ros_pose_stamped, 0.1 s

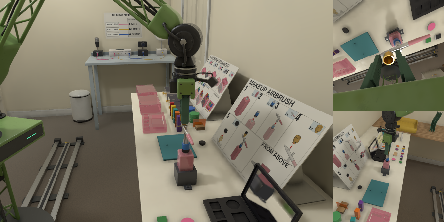R 890 38 200, 0 0 -100, 25 -97 0, 37. Base. Camera 1017 -664 515, -24 90 -37, 97 25 0
pose: {position: {x: 0.8904, y: 0.0378, z: 0.2004}, orientation: {x: 0.992, y: 0.128, z: 0.002, w: 0.001}}
gripper: {position: 0.0367}
base: {forward: 0.0000, left: 0.0000, turn_left: 0.000}

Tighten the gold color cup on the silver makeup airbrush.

pose: {position: {x: 0.8903, y: 0.0378, z: 0.2004}, orientation: {x: 0.975, y: 0.223, z: 0.002, w: 0.001}}
base: {forward: 0.0001, left: -0.0001, turn_left: 0.000}
